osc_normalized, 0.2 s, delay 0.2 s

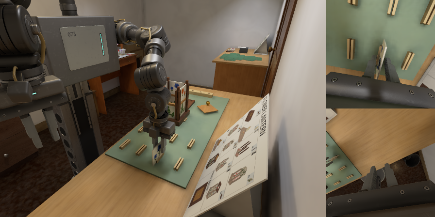R 491 -390 1085, 0 0 -100, -18 -98 0, 22. L 556 -68 859, -1 0 -100, 100 8 -1, 22. Base. Camera 866 -509 1312, -49 74 -46, 84 55 -1

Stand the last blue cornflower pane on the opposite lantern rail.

[0.000, 0.000, 0.000, 0.000, 0.000, 0.000, 0.60, 0.000, 0.000, 0.000, 0.000, 0.000, 0.007, 0.60, 0.000, 0.000, 0.000]
